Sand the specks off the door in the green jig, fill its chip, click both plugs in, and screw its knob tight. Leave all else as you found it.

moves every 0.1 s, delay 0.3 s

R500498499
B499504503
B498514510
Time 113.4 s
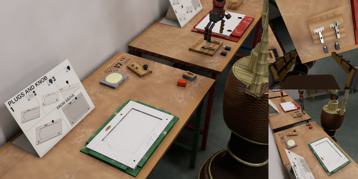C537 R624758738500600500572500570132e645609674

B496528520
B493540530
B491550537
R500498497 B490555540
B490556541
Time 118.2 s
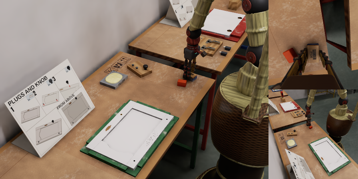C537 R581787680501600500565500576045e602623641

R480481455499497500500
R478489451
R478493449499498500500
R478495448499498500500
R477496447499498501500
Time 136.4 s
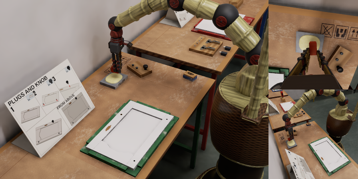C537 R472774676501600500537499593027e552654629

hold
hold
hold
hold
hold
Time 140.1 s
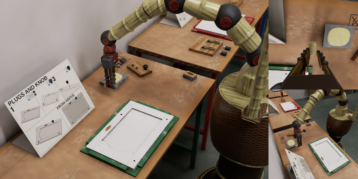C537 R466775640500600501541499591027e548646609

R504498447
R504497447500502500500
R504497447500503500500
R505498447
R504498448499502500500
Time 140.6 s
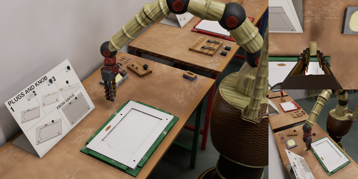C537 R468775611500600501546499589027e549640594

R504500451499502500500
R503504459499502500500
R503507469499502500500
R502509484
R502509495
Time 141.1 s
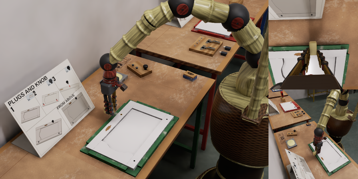C537 R470775580500600501550499587027e549637579

R502506501
R501501501
hold
hold
hold
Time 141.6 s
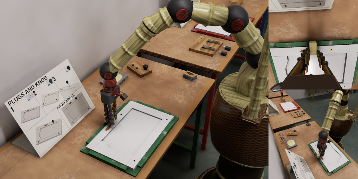C537 R470781572500600500551500586027e548640575

hold
R500500501
R499503500
R495504494
R490504485
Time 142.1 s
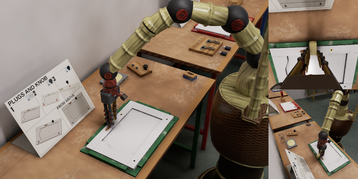C537 R470781572500600500551500586027e548640574

R488503480
R489503478
R490502479
R490502479
R490501479
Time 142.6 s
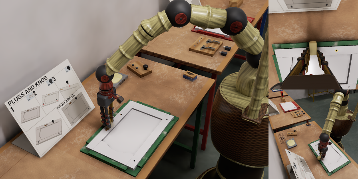C537 R466781566501600501551499586027e545644572

R491501482
R500501495
R509501510
R515501520
R517501523
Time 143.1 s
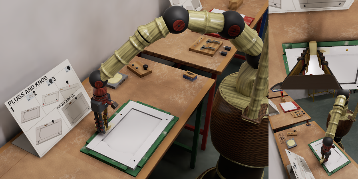C537 R460781557501600501551499586027e543648566

R516501522
R515501521
R515502521
R514502519
R506502505
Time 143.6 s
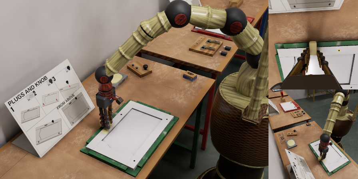C537 R466781566500600500551501586027e545644571

R497502490
R491502480
R489502477
R489502478
R489502479
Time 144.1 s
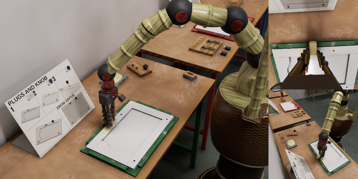C537 R467781569500600500551500586027e546642573

R489502479
R491501481
R499501494
R508501508
R514501518
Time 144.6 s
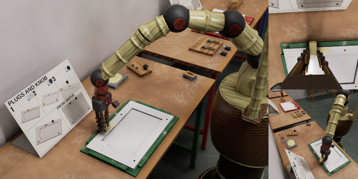C537 R461781558501600500551499586027e543647567

R515501520
R514502520
R514502520
R514502519
R515502519
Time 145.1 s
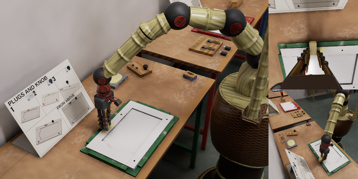C537 R463781562500600500551500586027e545645569

R515502520
R515502520
R515502520
R515502519
R515502519
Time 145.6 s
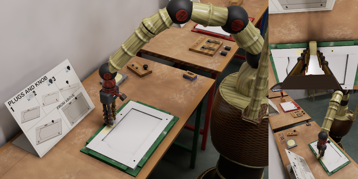C537 R469781572500600500551500586027e547641575

R514502518
R510502512
hold
R504502502
hold
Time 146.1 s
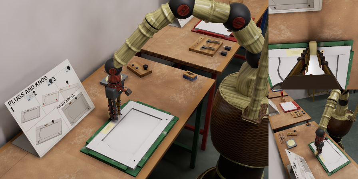C537 R475781582500600500551500586027e550638580

R504501502
R506492504
R511482508
R520476517500498500500
R532479527500497500500
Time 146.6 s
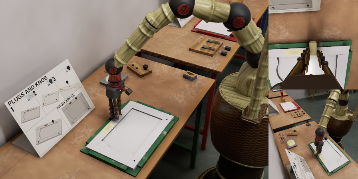C537 R475781582500600500551500586027e550638580

R540486534500497500500
R542491537500497500500
R543496537501497499500
R543497537501497499500
R544498538501496499500
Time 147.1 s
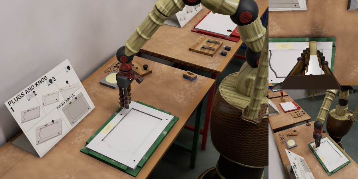C537 R488773593499600500548501587027e560627586

R544498538500496500500
R544498538500497499500
R544498538501497499500
R544498538501497499500
R544499538501497500500
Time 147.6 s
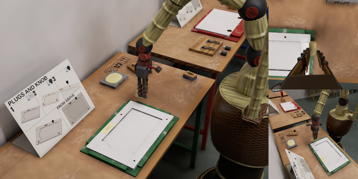C537 R510772613499600500543501590027e571619597

R543498539501496500500
R543499538501496499500
R542500537500497499500
R541502536501497499500
R539504534501497499500
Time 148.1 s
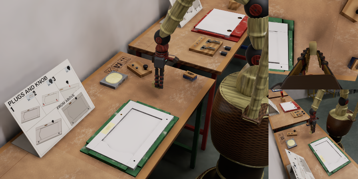C537 R535772636499600500536500593027e583615607

R536507532501497500500
R531511528
R527516524501498499500
R519522517
R511524510
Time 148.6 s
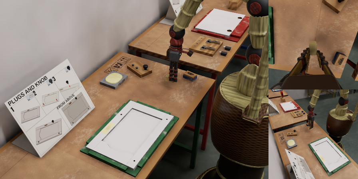C537 R555775654499600500532500595027e593615618

R505521504
R502515500500499500521
R501508499
hold
hold
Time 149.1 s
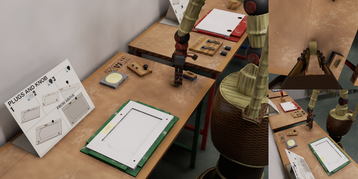C537 R562786661501600500530500595027e592622628

hold
hold
hold
hold
hold
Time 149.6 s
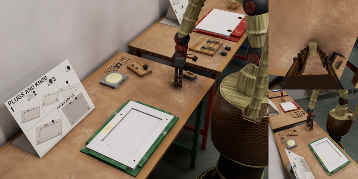C537 R562788661501600500529500596048e591624629

hold
hold
hold
R500499499
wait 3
R501488500
R499478501
R491470506501501501500
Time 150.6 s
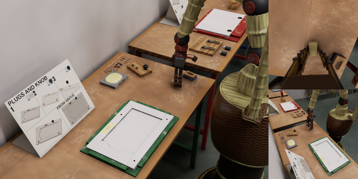C537 R562788660501600500529500596048e591624629

R482469512500502500497
R471476520500503500500
R463486527500504500494
R460494529500504500500
R458496530500504500500
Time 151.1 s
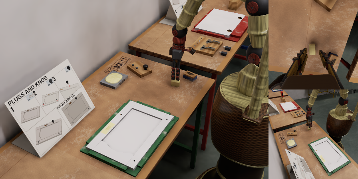C537 R557776664500600501531499595048e594618625

R458498530500505501495
R458499530501505501495
R458500530501504501500
R458500530501504501500
R458500530500504501500
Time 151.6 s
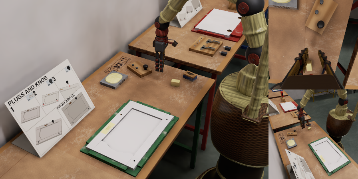C537 R534774680501600500539500592038e584625631

R458499530500505501495
R459499529501505501500
R461500528501504501497
R467500523501503501500
R473499519501503501500
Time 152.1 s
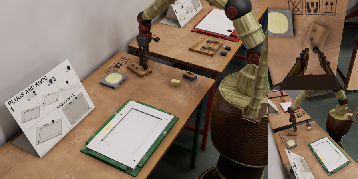C537 R511774696501600499547500588032e573639639

R481498513
R488498508
R495499503
hold
hold
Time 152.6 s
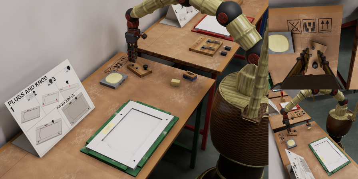C537 R496775706501600500551500586031e564653645

R501498500500501500500
R501498500
R501498499500500500500
R501499499500500500495
R501505499
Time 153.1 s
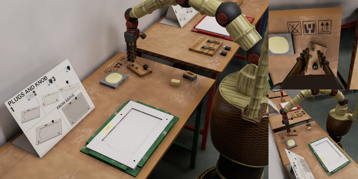C537 R495775707500600500552500586031e564655645

R501512499500500500493
R501516499
R501516500
R502513499
R501507499
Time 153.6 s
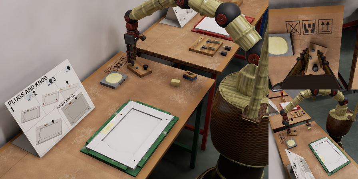C537 R495777707501600500552500586031e563657646

R501501499
hold
hold
R501498500500500500483
R500499500
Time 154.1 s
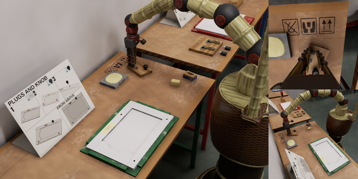C537 R495784707501600500551500586024e562661646

hold
R501499499
hold
hold
hold
hold
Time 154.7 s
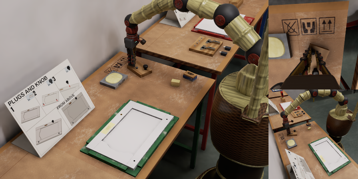C537 R495784707501600500551500586015e562661647

hold
hold
R501488497
R501478492
R501473478
R501478462
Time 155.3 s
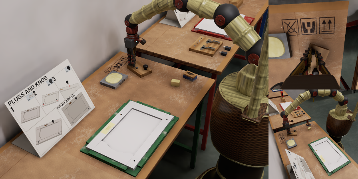C537 R495784707501600500551500586013e562661647

R501486451
R501493446
R501497445
R501497446
R501498445
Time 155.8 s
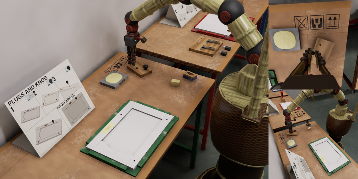C537 R495774693500600501551499586013e564647638

R501499445
R501499445
R502499445
R502498446
R502499446
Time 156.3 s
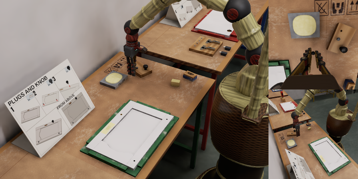C537 R495774664500600501552499586013e563636623

R501498445
R502499445
R501498446
R501499446
R502499446500500500500
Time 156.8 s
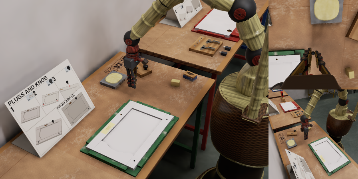C537 R496775634501600501551499586013e563630607

R502499446
R502499445
R501498445
R501498446
R501499446
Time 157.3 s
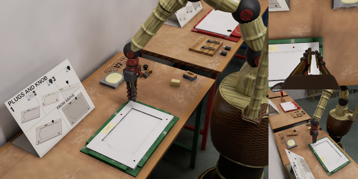C537 R496775608500600501551499586013e563626592

R501499446
R501499446
R501499446
R501499445
R501498445
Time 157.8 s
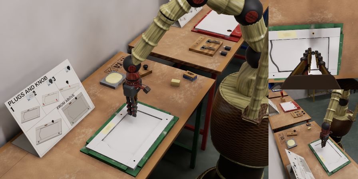C537 R496775576500600501551499586013e563625576

R502499446
R502499446
R501499446
R501498447
R501499449
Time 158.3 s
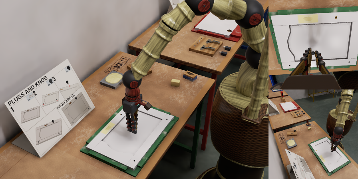C537 R497776546500600501551499586013e563626560

R501498456
R501499465
R501498476
R501498484
R501498492
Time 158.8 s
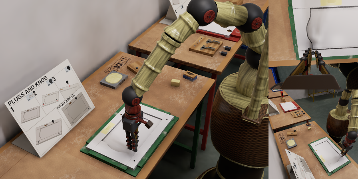C537 R497776521501600501551499586013e563630546

R501498498
hold
hold
hold
hold
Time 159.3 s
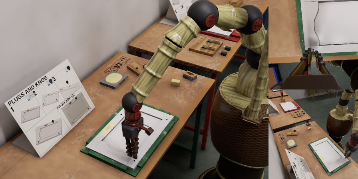C537 R497776511500600500551499586013e563632542

hold
R502498501
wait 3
R501505500
R501512500
R501514501
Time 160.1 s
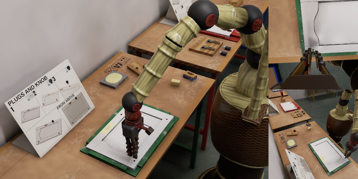C537 R497776511500600500551500586013e564631542

R501510501
R501507500
R502505500
R502503500
hold
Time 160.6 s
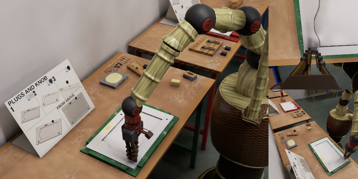C537 R497782511501600500551499586013e561635541

hold
hold
R502502500
R502504501
R502505501
R502504501
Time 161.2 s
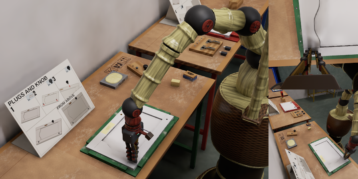C537 R497783511500600500551499586013e561636541

R502505501
R502506501
hold
R503506501
hold
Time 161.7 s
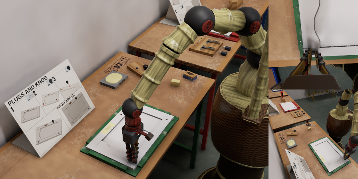C537 R497784511500600500551500586013e560637541

R503506501
hold
R503504501
hold
hold
R503502501499500499500
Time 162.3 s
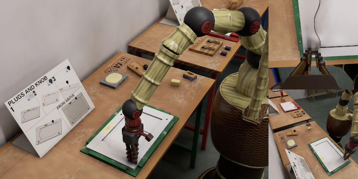C537 R497785511500600500551500586013e560637540

R503501501500500499513
hold
R503500501
hold
hold
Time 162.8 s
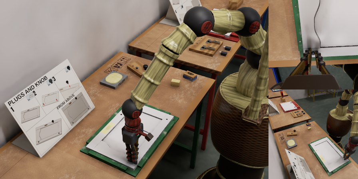C537 R497785511501600500551500586013e560638541

R502500501
R502499501
R502490503
R502479507
R501473521
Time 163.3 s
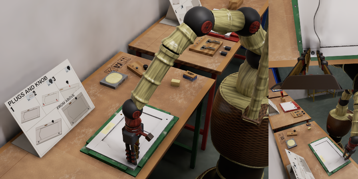C537 R497785511501600500551500586026e560637541

R503475537
R503482548
R502489553
R502495555500500500500
R503497555
